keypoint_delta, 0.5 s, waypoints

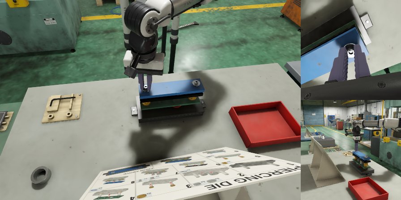R -18 422 395, 1 100 0, -99 1 14, 12. Base. Camera 568, 0 78 62, 100 1 0

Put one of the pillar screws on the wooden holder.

R501496500493501512503501489 B500500500
